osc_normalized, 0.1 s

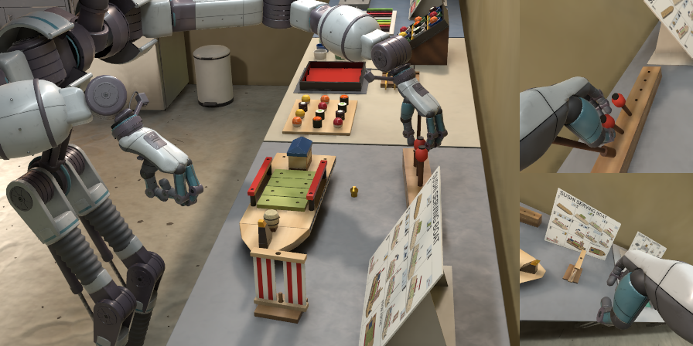R 528 -465 283, 1 0 -100, 98 -21 1, 16, tips 24 32 133, 26 84 135, 9 54 93. L 928 210 162, 0 0 -100, -91 42 0, 33, tips 22 -31 153, 33 -85 154, 9 -83 154. Base. Camera 1179 -1624 1000, -33 83 -45, 94 34 -6

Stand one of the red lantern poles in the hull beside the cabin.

[0.000, 0.000, 0.000, 0.000, 0.000, 0.000, 0.73, 0.000, 0.000, 0.000, 0.000, 0.000, 0.000, 0.000, 0.000, 0.000, 0.000, 0.000, 0.000, 0.000, 0.000, 0.000, 0.58, 0.000, -0.007, 0.000, 0.000, 0.008, 0.000, 0.000, 0.010, 0.000, 0.000, 0.000, 0.000]
